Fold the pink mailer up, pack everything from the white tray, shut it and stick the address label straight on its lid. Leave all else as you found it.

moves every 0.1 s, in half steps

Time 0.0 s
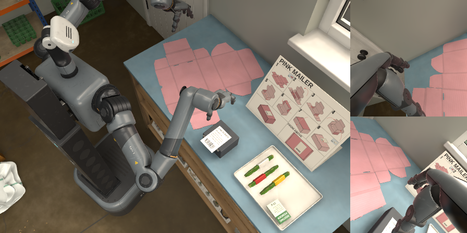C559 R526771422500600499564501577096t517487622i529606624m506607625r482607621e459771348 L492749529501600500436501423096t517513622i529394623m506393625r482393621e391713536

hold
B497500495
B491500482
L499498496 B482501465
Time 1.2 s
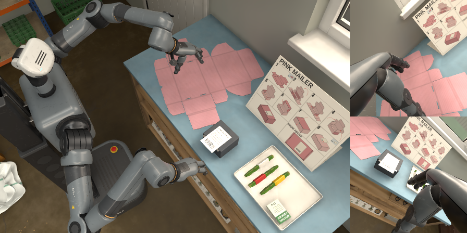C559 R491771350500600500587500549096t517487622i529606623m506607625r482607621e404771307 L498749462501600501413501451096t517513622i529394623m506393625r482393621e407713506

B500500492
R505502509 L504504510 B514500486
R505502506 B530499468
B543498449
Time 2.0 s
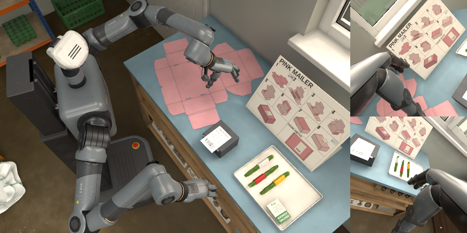C559 R501771332499600499596501527096t517487622i529606623m506607625r482607621e404771309 L534750438500600500404500473096t517513622i529394623m506393625r482393621e452713503

B526499473
R494498500 L493496501 B511500491
R494496503
hold
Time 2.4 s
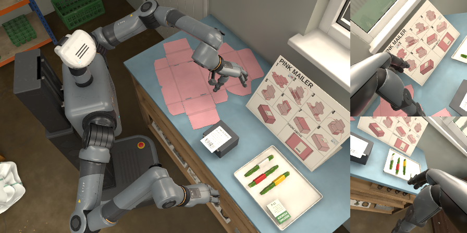C559 R502771329499600499597501524096t517487622i529606623m506607625r482607621e405771310 L538749435501600500403501476096t517513622i529394623m506393625r482393621e462713501

L500498503
hold
hold
hold
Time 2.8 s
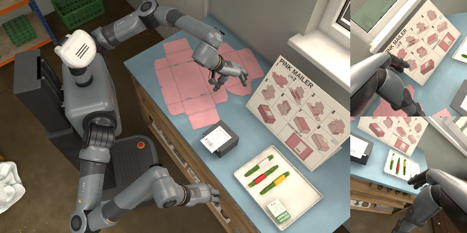C559 R503771330499600499597501524096t517487622i529606623m506607625r482607621e405771310 L539749435501600500403501476096t517513622i529394623m506393625r482393621e462713501

hold
Lm500502500
Lm500519499r501511502
Lm500544486r504542495
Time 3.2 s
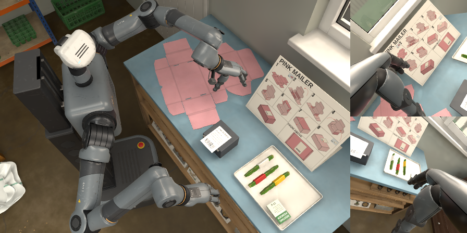C559 R502771330499600499597501524096t517487622i529606623m506607625r482607621e405771309 L539749435501600500403501476096t517513622i529394623m506404624r483399622e462713501

Li500501500m500556464r505563468
Lm500543457r504553450
Lm500520468r501526455
hold
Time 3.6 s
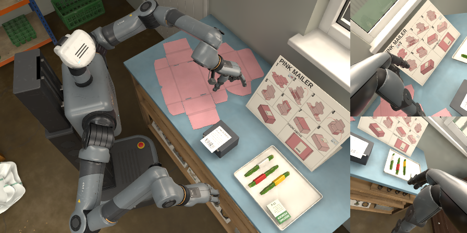C559 R502771330499600499597501524096t517487622i529606623m506607625r482607621e405771309 L539749435501600500403501476071t517513622i529395624m506456581r487460574e462713501

Lm500502493r500501493
R501500501 L500500503m500500495r500500495
Rm500498500 Lr500499496
Rm500481499r501490501
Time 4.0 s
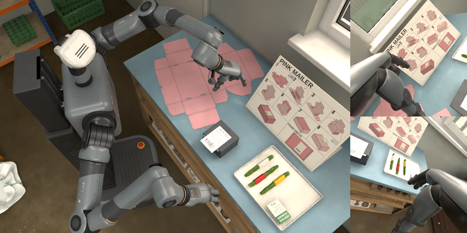C559 R503771330499600499597501524096t517487622i529606623m506606625r482607621e405770309 L539749435501600500403501476071t517513622i529395624m506456575r487460567e462714502

Rm500456486r504458495
Ri500499500m500444464r505436468
Rm500457457r504447448
Rm500480468r501475453
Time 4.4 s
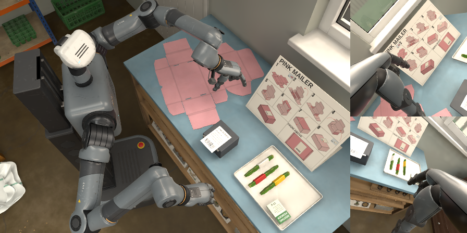C559 R503771330499600499597501524072t517487622i529605624m506546587r487541582e405770309 L539749435501600500403501476071t517513622i529395624m506456575r487460567e462714502

Rr500496475
Rm500498493r500500492
Rm500500495r500500497
R499494501m500500496 L500494500
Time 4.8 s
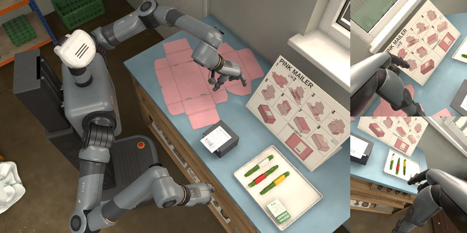C559 R503771330499600499597501524071t517487622i529605624m506544576r487540567e405770309 L539749435501600500403501476071t517513622i529395624m506456575r487460567e462714502

R499480501e500482500 L500480500e500482500
R500464500e500464500 L499464499e500464500
R500452500e501454499 L497452500e499454499
R499450499e504458499 L499452501e499456499
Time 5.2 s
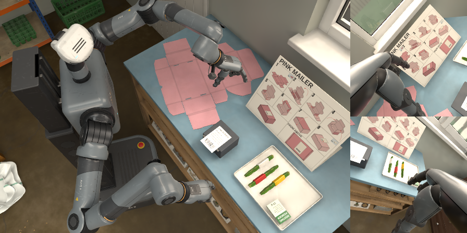C559 R502763330499600499597501524071t517487622i529605624m506544575r487540567e405764309 L539741435501600500403501476071t517513622i529395624m506456575r487460567e462707501

R499456499e503460500 L501456501e500460500
R500462500e499460501 L500462500e500462500
R500474500e494464503 L500474500e501466501
R500488500e494480503 L500488500
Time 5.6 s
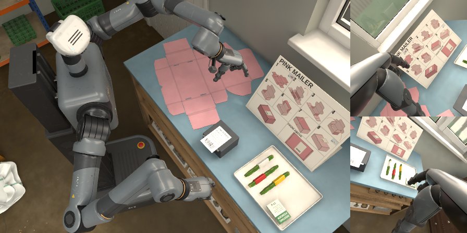C559 R502755330499600499597501524071t517487622i529605624m506544575r487540567e405755309 L539733435501600500403501476071t517513622i529395624m506456575r487460567e462698501

hold
hold
hold
hold
hold
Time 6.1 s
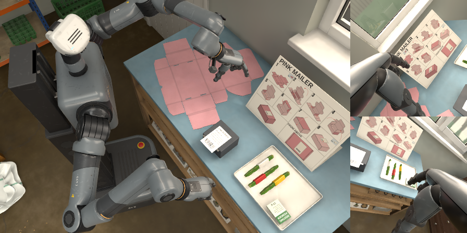C559 R503756330499600499597501524071t517487622i529605624m506544575r487540567e405755310 L539734435501600500403501476071t517513622i529395624m506456575r487460567e462698501

L497502497499500501500
L496508493494502503500
L490514487489506505500
L484520480483508508500e500512514
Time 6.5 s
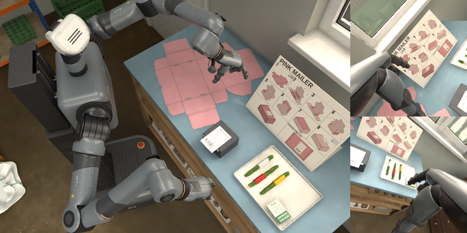C559 R503756329499600499597501524071t517487622i529605624m506544575r487540567e405755309 L538735433498600496402497478071t517513622i529395624m506456575r487460567e462699503

L480524473477508511500e500514517
L473526465471510513500e501522521
L466526458466510516500e501530527
L460524455460510519500e498534532
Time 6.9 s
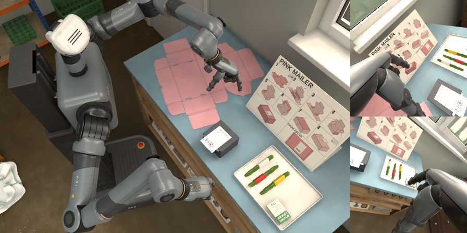C559 R503756330499600500597501524071t517487622i529605624m506544575r487540567e405755309 L531741425488596476402484487071t517513622i529395624m506456575r487460567e462704507

L453518453451510521500e496536537
R499500501 L449510452446508524500e495540538
L446498452441504528500e492546541
L446484455435500534500e490550539
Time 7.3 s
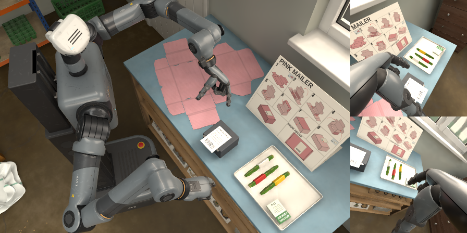C559 R502756330499600499597501524071t517487622i529605624m506544575r487540567e405755309 L520743413470576442406465503071t517513622i529395624m506456575r487460567e461712515

L451470463431494538500e485552545
L461458476428488540500e480558546
Re500498500 L473448492425482543500e475558549
L490444510425476549500e469560549
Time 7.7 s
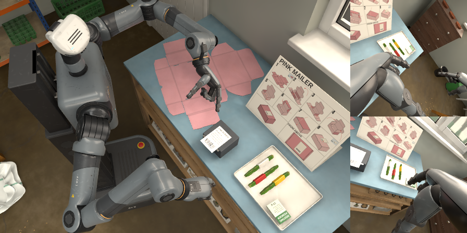C559 R502756330499600500597501524071t517487622i529605624m506544575r487540567e405755309 L511732406461525411419445520071t517513622i529395624m506456575r487460567e457723525

L508446529425470555500e465560547
L528456550428462560500e458560548
L549470572430456566500e454562544
L568492592434450570500e448564541
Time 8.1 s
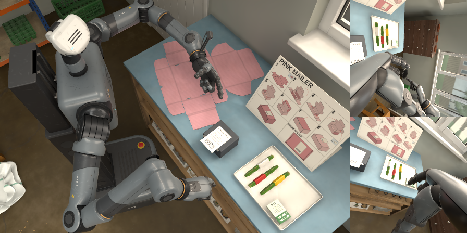C559 R502756330499600500597501524071t517487622i529605624m506544575r487540567e405755309 L517720416490463408439429535071t517513622i529395624m506456575r487460567e448735535

L582518613439446575500e445558538
L590542633441442580500e442554535
L591568654444438583500e441548531
L586588672447436583500e441542528
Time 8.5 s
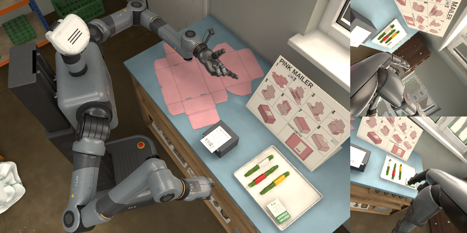C559 R502756330499600500597501524071t517487622i529605624m506544575r487540567e405755309 L538728446555441441467419549071t517513622i529395624m506456575r487460567e436746543

L574604689447434583500e441536525
L554620697447432586500e444534520
L531620702445432585500e446532515
L503622695444436581500e447526514
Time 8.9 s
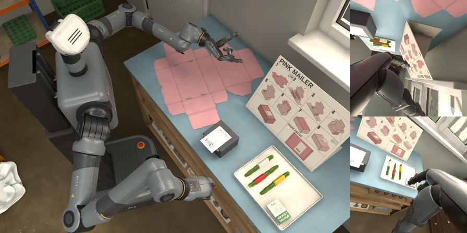C559 R502756330499600500597501524071t517487622i529605624m506544575r487540567e405755309 L552753490598480498487430570071t517513622i529395624m506456575r487460567e424753547

L474618679444440578500e452520513
L449612658444442575500e454518510
L427602630446448571500e452514510
L412590605444456566500e456510509
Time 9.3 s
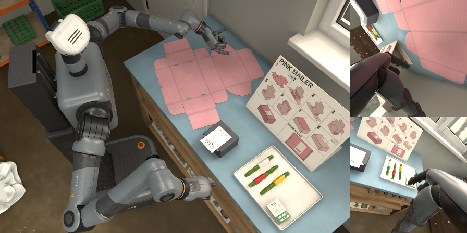C559 R502756330499600499597501524071t517487622i529605624m506544575r487540567e405755309 L544777522589533532486454588071t517513622i529395624m506456575r487460567e413756550

L404572579446462562500e457508507
L402556557449468557500e460504507
L403540540450474552500e462502506
L406524526453478547500e466502505
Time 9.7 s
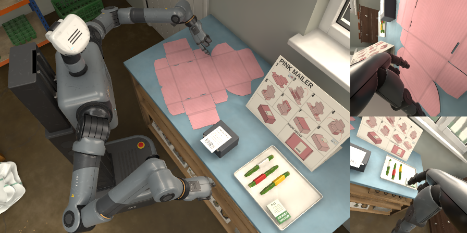C559 R502756330499600500597501524071t517487622i529605624m506544575r487540567e405755309 L518795538551582525475486596071t517513622i529395624m506456575r487460567e403758552

L413510516458484543500e470500503
L421500509461488537500e473498504
L428492505465492533500e476496504
L436488502468494527500e477498502
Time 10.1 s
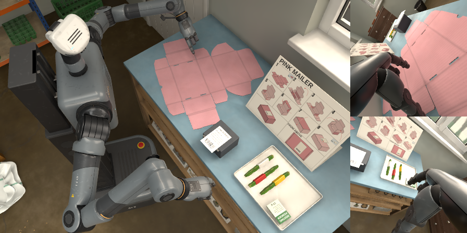C559 R502756330499600499597501524071t517487622i529605624m506544575r487540567e405755309 L500796539524597502467507594071t517513622i529395624m506456575r487460567e396757553

L446484501472496523500e479498501
L456484500478498518500
L465484500483498514500
L473486501486500511500
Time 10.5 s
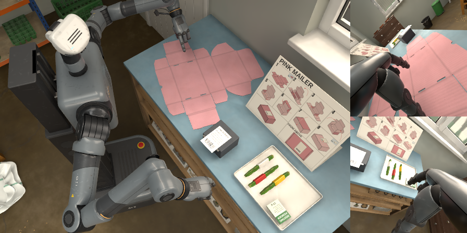C559 R502756330499600499597501524071t517487622i529605624m506544575r487540567e405755309 L489793539512598485463518591071t517513622i529395624m506456575r487460567e392757553

L482492501491500508500
L492496500496500504500
L497498500
hold
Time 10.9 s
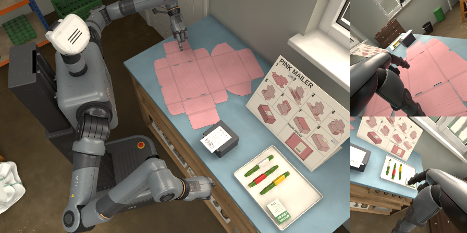C559 R502756330499600499597501524071t517487622i529605624m506544575r487540567e405755309 L486791538508598481463521590071t517513622i529395624m506456575r487460567e391756553

hold
R506514550501482499500t500501500i500497501 L507506502t500499500i500503501
R510526601504466496500t500506502i499488502 L511510503t500494502i499512502
R512530618506460497500t500512502i498484499 L513514505t500488502i499516499
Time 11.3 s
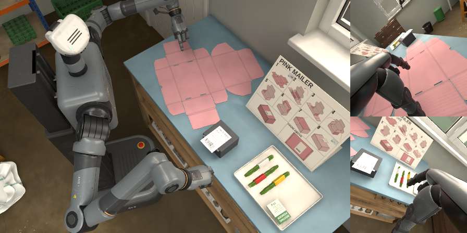C559 R503759340500600501593499536068t517488622i529601625m506544575r487540567e407756310 L487792539508598481463521590068t517512622i529399625m506456575r487460567e392757553

R512530618506458497500t500514501i499486497 L513514505t500486501i499514497
R509532618506458497500t500511500i499490492 L511512503t500490500i499510492
R509532618507460496500t500508495e544486494 L510510502t500492495
R511530616507460496500t500509495i500497499e551480493 L511512503t500491495i500503499
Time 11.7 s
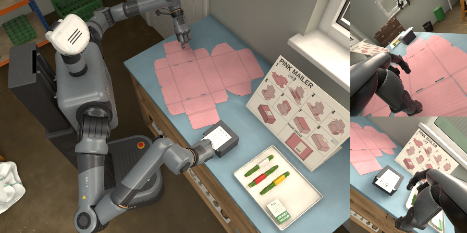C559 R506766369501600506575496566042t517505622i527584618m506544575r487540567e415754308 L490796540508598481463521590042t517495622i527416618m506456575r487460567e395758552

R512530618506458495500t500516500i499488498m500500498r500500498e562478496 L514512503t500484500i499512498m500500498r500500498
R512532618507458496500t500499499i500500499m500500501r500499500e571478499 L514512503t500501499i500500499m500501500r500501500
R512532618507458496500t500500497i500502500m500500501r500500501e582474505 L511514503t500500497i500498500r500500501
R512530618507460496500t501505497i500497500m500500499r500500499 L511512503t500494497i500503500m500500499r500500499
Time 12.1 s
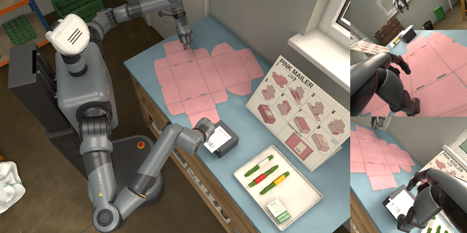C559 R508773392501600509554492584036t517510620i527581618m506544575r487540567e432748308 L493798540508598481463521590035t517490620i527419618m506457575r487460566e398760551

R511530616509460495500t500497497i500503499m500500499r500501500 L511512503t500503497i500497499m500499500r500499500
R509530618509460495500t500499500i500498499 L511512503t500500501i500502499
R511530619507460496500t500505500i500495499m500500498r500500498e597550562 L511512503t501495500i500506499m500500498r500500498
R514532619507458496500t501515499i499486497m500500497r500500497 L511512503t501485498i499514497m500500497r500500497
